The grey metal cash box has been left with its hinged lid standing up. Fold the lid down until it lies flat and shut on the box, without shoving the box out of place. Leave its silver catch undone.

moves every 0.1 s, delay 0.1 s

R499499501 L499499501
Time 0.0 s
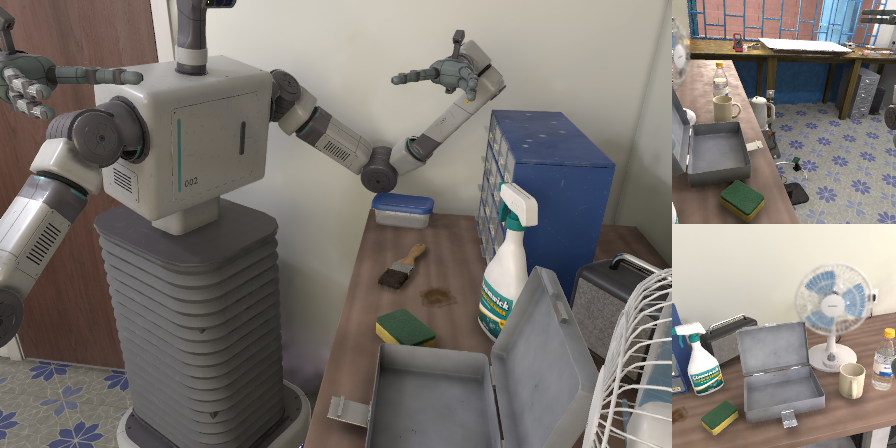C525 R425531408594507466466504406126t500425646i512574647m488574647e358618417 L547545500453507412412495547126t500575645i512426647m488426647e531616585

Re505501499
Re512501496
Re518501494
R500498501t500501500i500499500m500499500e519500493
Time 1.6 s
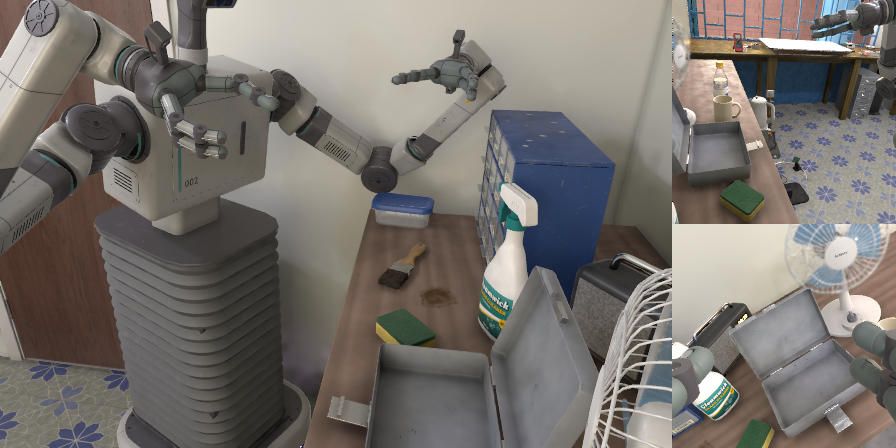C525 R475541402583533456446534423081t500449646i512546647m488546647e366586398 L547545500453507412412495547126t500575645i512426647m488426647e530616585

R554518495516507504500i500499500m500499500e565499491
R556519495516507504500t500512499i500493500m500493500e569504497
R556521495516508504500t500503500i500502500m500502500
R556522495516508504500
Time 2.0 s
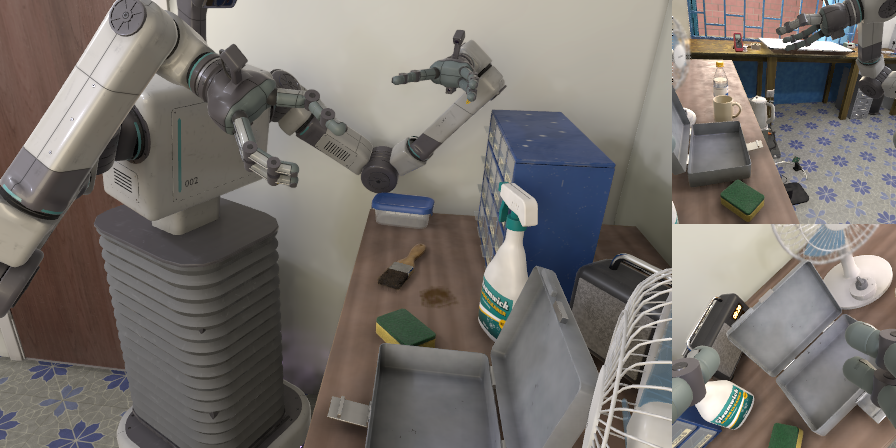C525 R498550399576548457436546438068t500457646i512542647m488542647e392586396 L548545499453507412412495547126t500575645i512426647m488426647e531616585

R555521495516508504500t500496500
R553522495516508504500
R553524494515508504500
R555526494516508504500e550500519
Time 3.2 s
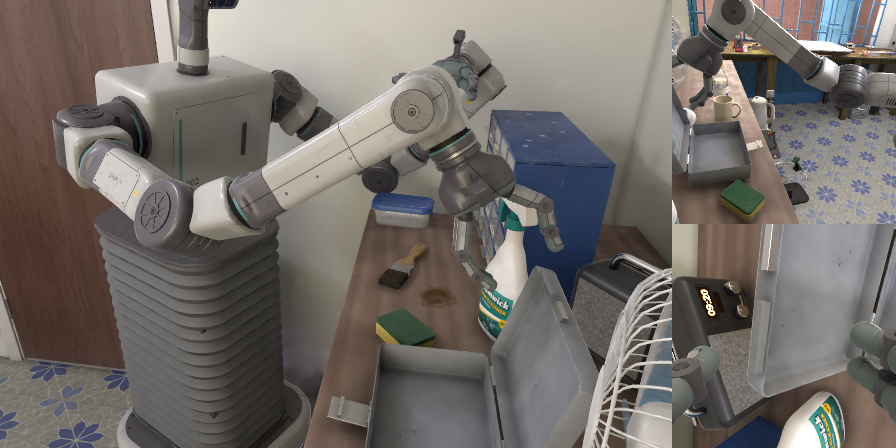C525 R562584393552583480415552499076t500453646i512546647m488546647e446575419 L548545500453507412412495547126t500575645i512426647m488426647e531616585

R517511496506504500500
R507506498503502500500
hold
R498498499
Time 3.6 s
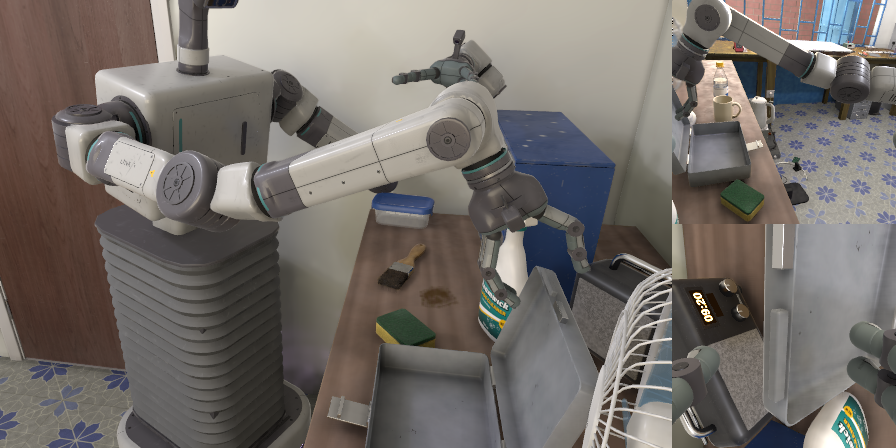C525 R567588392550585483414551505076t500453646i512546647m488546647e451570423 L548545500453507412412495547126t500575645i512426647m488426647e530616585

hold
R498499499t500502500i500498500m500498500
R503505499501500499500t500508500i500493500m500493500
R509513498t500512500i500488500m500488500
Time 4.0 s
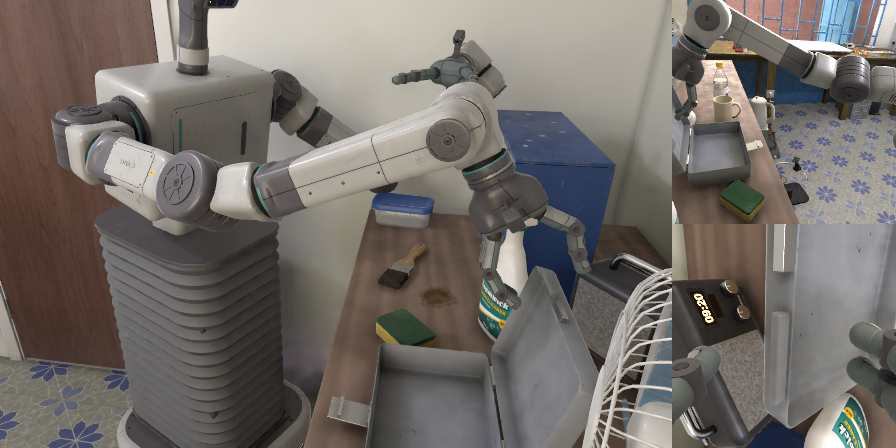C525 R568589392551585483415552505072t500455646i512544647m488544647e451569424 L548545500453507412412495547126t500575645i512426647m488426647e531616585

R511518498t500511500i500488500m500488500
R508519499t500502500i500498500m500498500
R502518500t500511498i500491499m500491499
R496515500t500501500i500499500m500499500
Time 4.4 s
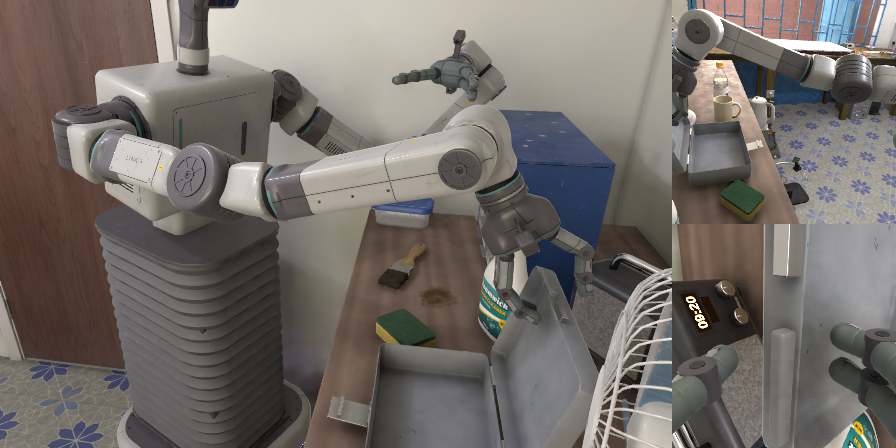C525 R572597391551585484415552505053t500465646i512535647m488535647e453569427 L548545500453507412412495547126t500575645i512426647m488426647e531616585

R492507501500501500500t500510498i500492499m500492499
R489499502500501502500t500499500i500500501m500500501e498498497
R488493502501501504500i500501500m500501500
R488490502501501505500t500496501i500502500m500502500
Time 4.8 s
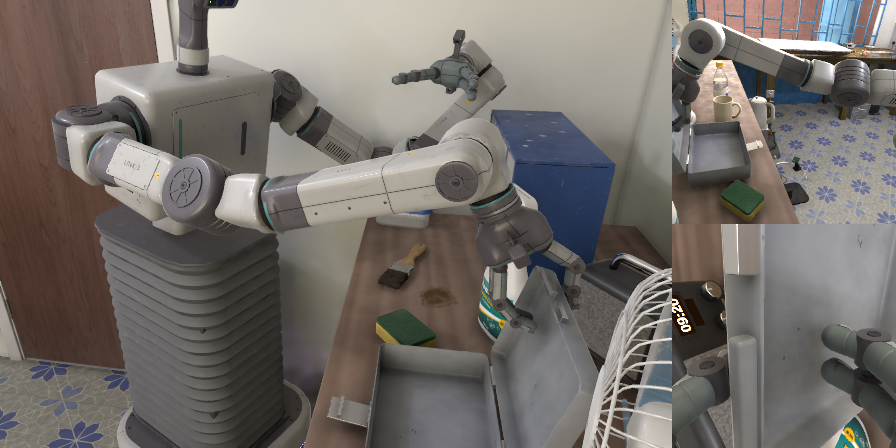C525 R569598391548586483413550506045t500469645i512531647m488531647e452570425 L548545500453507412412495547126t500575645i512426647m488426647e530616585

R488492503501501505500
R487492503500501505500t500499500
R486492502500502505500
R485491503501502505500
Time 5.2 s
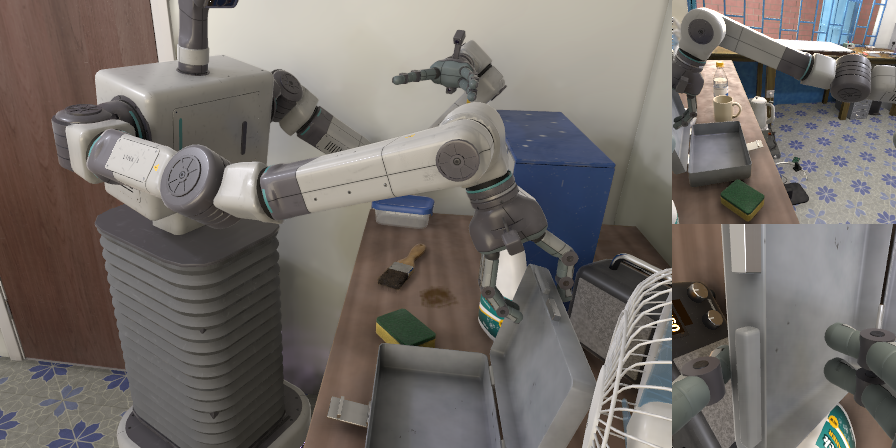C525 R565596392541589483410543508049t500466646i512532647m488532647e452568424 L548545500453507412412495547126t500575645i512426647m488426647e530616585

R484491503501502505500t500501500
R482491503501502505500t500502500
R480491504501502506500
R477491505501502506500t500502500
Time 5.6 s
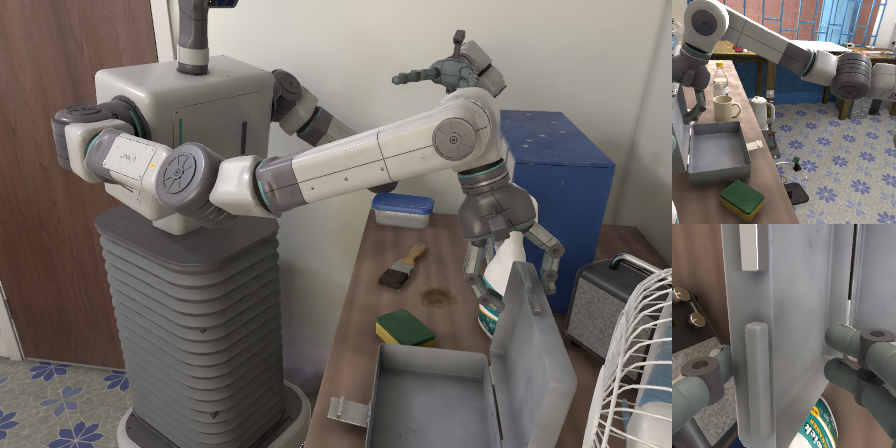C525 R559593393534593483407536511049t500466646i512532647m488532647e450567423 L548545500453507412412495547126t500575645i512426647m488426647e530616585

R474492505501502504500t500502500
R471494505502503502500
R468497505502503501500
R465500505502502500500
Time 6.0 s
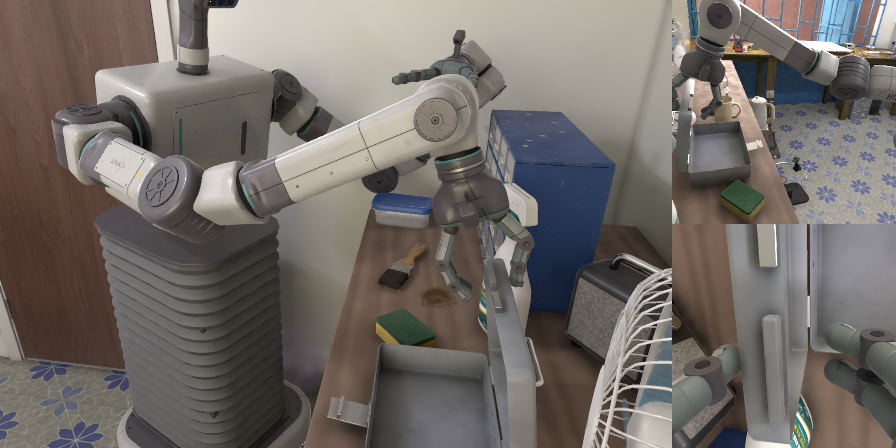C525 R548590396530594484407532516047t500467646i512532647m488532647e443573416 L548545500453507412412495547126t500575645i512426647m488426647e530616585

R463506505503501498500
R463511505504501496500t500499500e469533483
R465517504503500492500t500499500e464539485
R468523504503499489500
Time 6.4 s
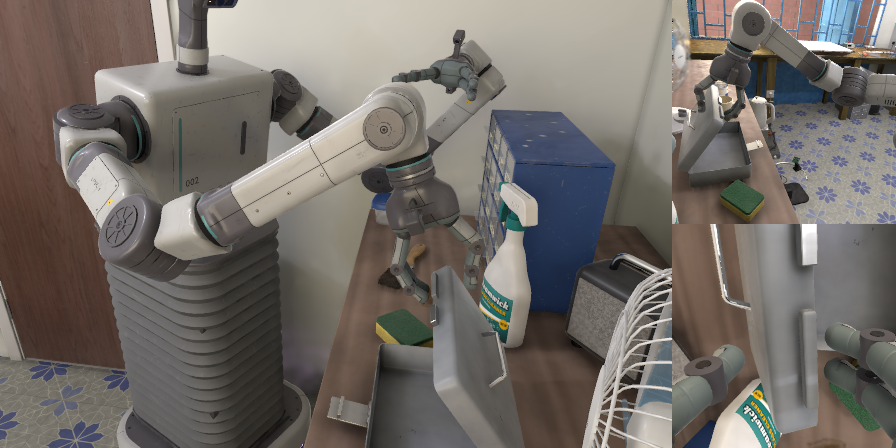C525 R534595398535593487409537518048t500467646i512532647m488533647e430586408 L548545500453507412412495547126t500575645i512426647m488426647e530616585

R470528504502498488500
R474528504501498489500
R479527504501498490500m500498500
R483526504500498491500i500499500
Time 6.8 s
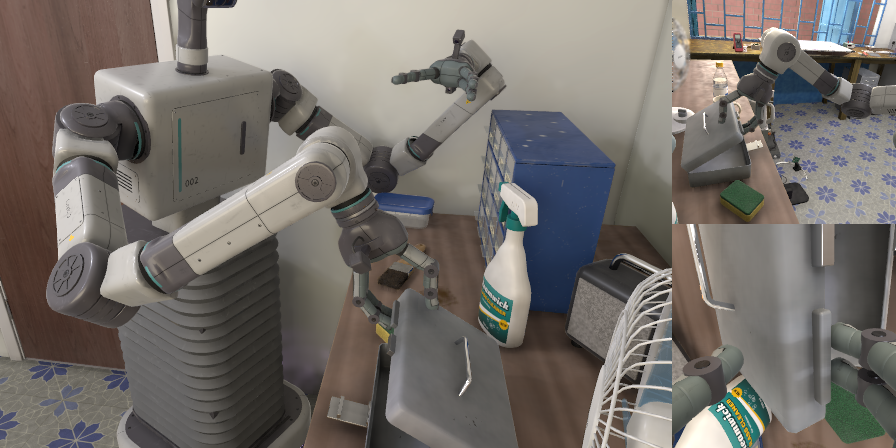C525 R523607399550586489416551516049t500467646i512533647m488533647e411601405 L547545500453507412412495547126t500575645i512426647m488426647e530616585

R487522503500498493500
R489520503500498494500
R492517502500499495500i500498500
R493515502499499495500
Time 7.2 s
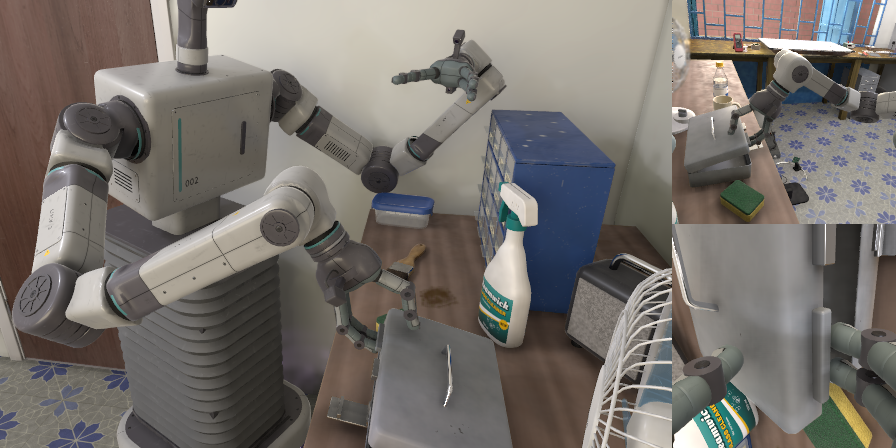C525 R519616400558581490420559514048t500467646i512533647m488532647e399608406 L547545500453507412412495547126t500575645i512426647m488426647e530616585

R495511501499500496500
R495510502500500496500m500498500
R497507501500500497500
R497507501499500498500
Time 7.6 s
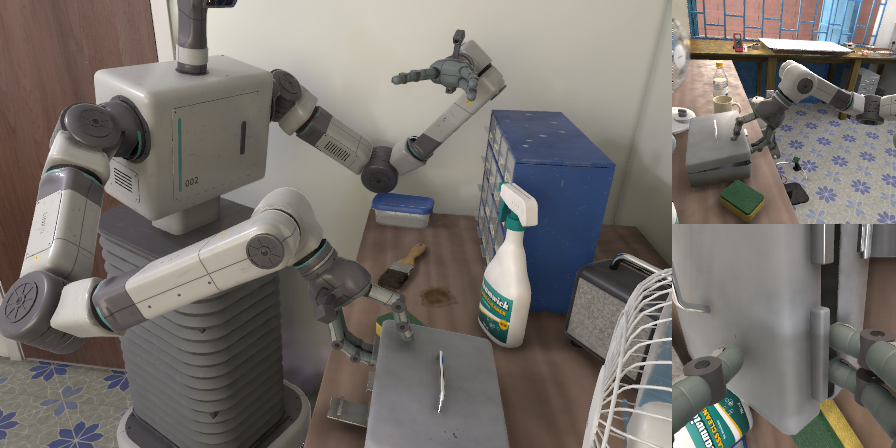C525 R518621401562577490424563514048t500467646i512532647m488532647e394611407 L547545500453507412412495547126t500575645i512426647m488426647e530616585

R498504501499500498500m500498499
R498503501500500498500
R499502500i500498499e500506503
R499501500500500499500
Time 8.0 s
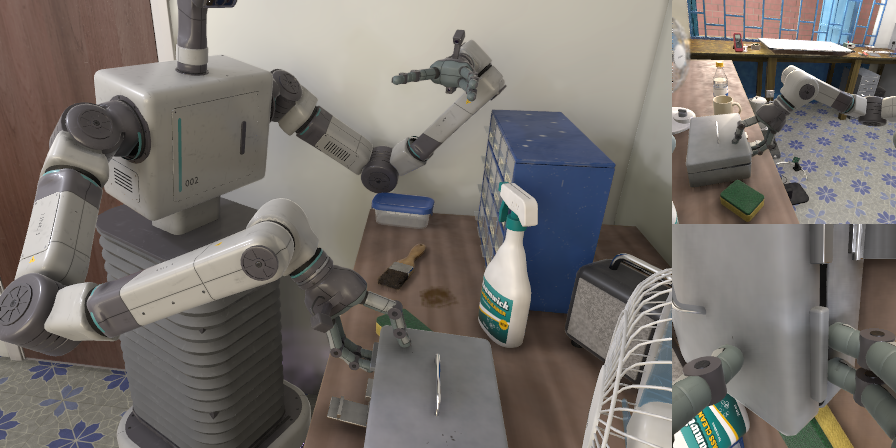C525 R518623401564576489426565513048t500467646i512532647m488532647e392612407 L547545500453507412412495547126t500575645i512426647m488426647e530616585

R499502501500500499500
R499501501
R499501501500500499500
R499500501
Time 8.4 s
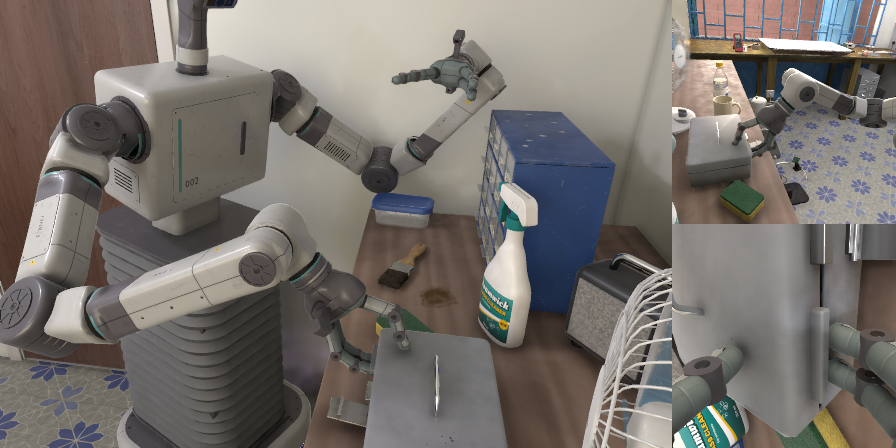C525 R518624401565575489426566513048t500467646i512532646m488532646e391613408 L547545500453507412412495547126t500575645i512426647m488426647e531616585

R499500501499500499500
R499500501i500499500
R498501501500500499500
R498501501
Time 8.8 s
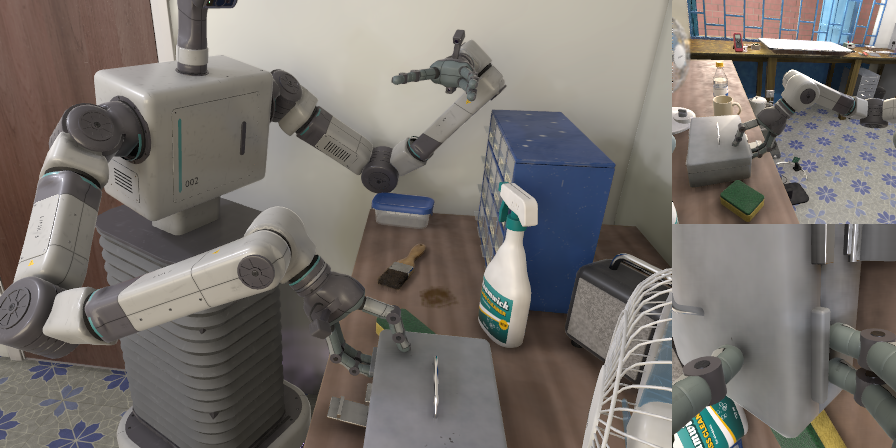C525 R518625401566574489427567513048t500467646i512532646m488531646e390614408 L547545500453507412412495547126t500575645i512426647m488426647e531616585

R499500500500500499500
Ri500500501m500501500
R499499500
Ri500501500
hold
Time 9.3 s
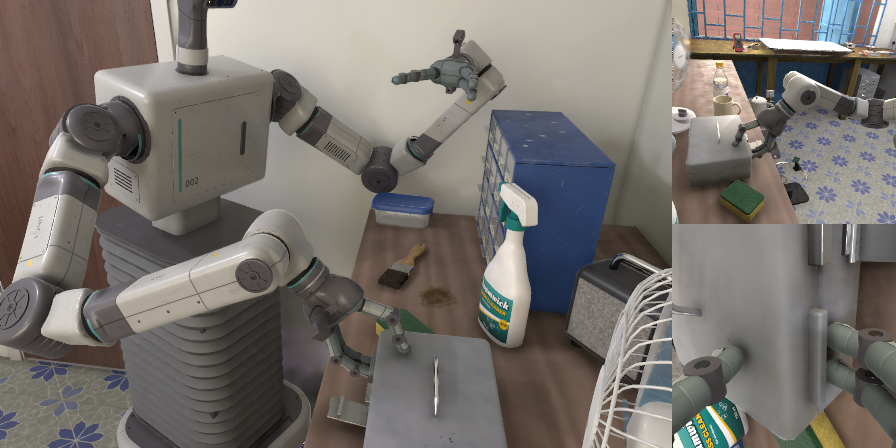C525 R518626401567573489428568513048t500467646i512532647m488531646e389614408 L548545500453507412412495547126t500575645i512426647m488426647e531616585

hold
R499498501
R498497501
hold
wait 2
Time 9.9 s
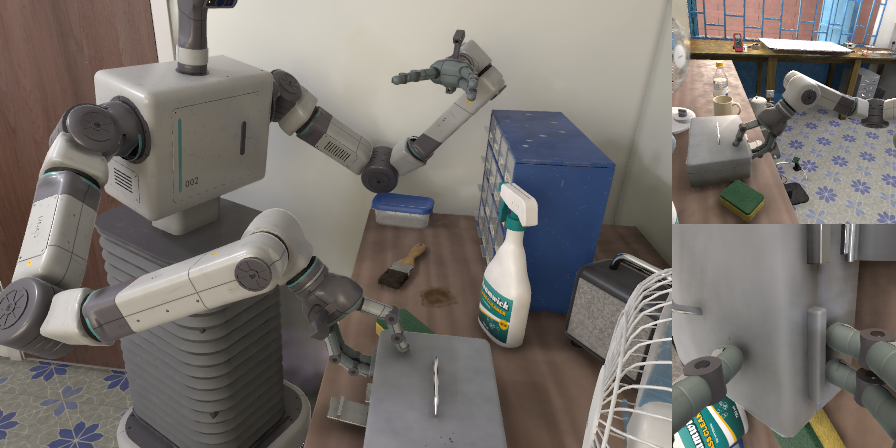C525 R517625401567573489428568513048t500467646i512532647m488531646e389614408 L547545500453507412412495547126t500575645i512426647m488426647e531616585

R491494503t500495500i500505500m500505501
R483489506t500490500i500510500m500511501
R477479509500500501500t500485500i500515500m500516500
R476471512500500503500t500483500i500518500m500518500
R478463512501500503500t500482500i500519500m500518500
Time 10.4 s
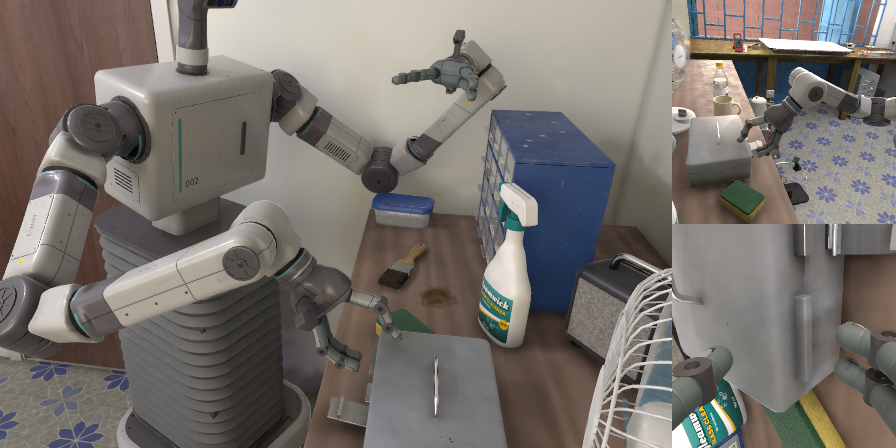C525 R511620403566574489427567513071t500455646i512543647m488544647e384611406 L547545500453507412412495547126t500575645i512426647m488426647e531616585

R482460511501500503500t500483500i500519500m500518500
R486458510501499504500t500481500i500516500m500516500
R488458509t500485500i500512500m500513500
R491464506500500503500t500492500i500510499m500511499
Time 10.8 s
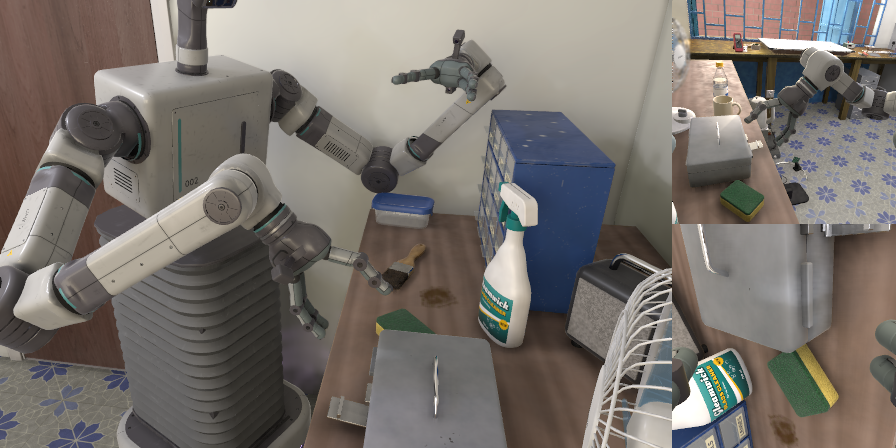C525 R504604408563577490424564513116t500432646i512566647m488566647e386605402 L547545500453507412412495547126t500575645i512426647m488426647e531616585

R493472504t500494499
R496484503t500497500
Rt500498499
hold
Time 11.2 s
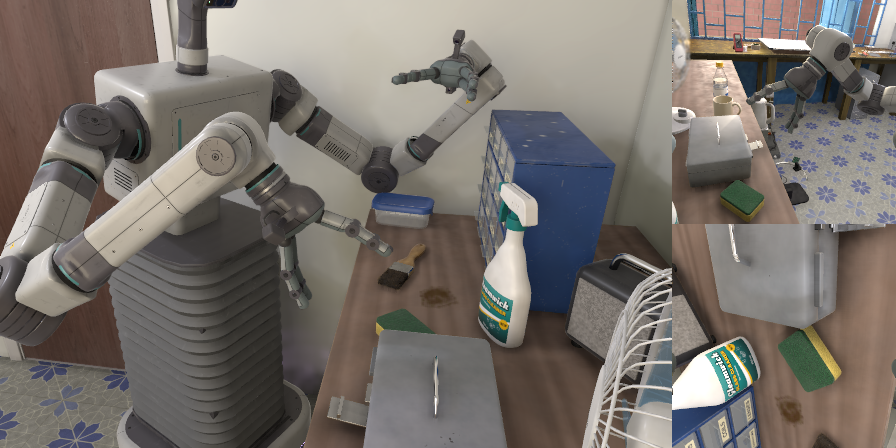C525 R502595409561578490423562513126t500424646i512573646m488574646e389602401 L547545500453507412412495547126t500575645i512426647m488426647e531616585

hold
hold
R499499500500500501500
hold
hold
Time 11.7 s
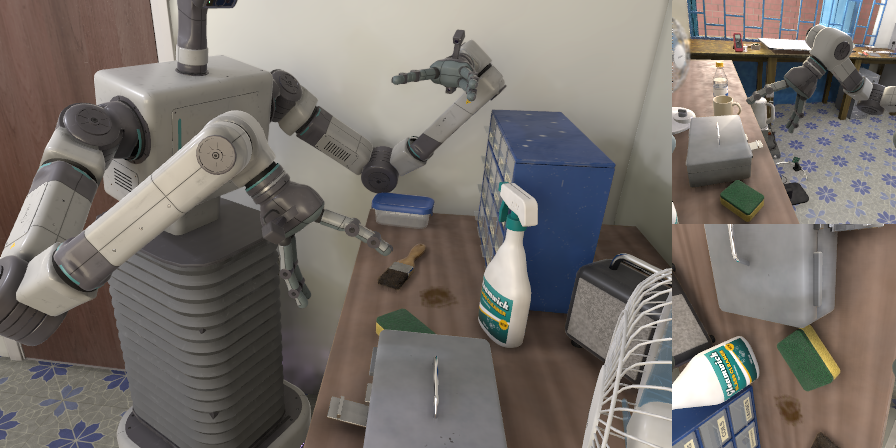C525 R502595409560579490422561513126t500425645i512573646m488574646e389602401 L547545500453507412412495547126t500575645i512426647m488426647e531616585

hold
hold
hold
hold
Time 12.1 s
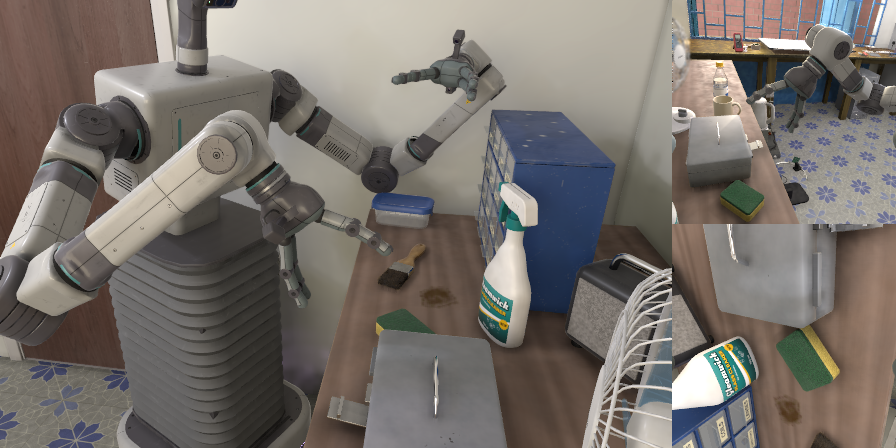C525 R502595409560579490422561513126t500425645i512573646m488574646e389602401 L547545500453507412412495547126t500575645i512426647m488426647e531616585

hold
hold
hold
hold
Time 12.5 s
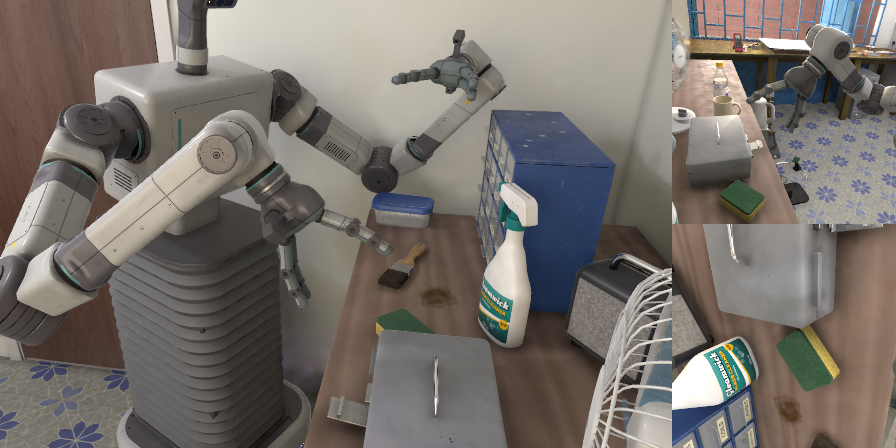C525 R502595409560579490422561513126t500425645i512573646m488574646e389602401 L547545500453507412412495547126t500575645i512426647m488426647e531616585

done
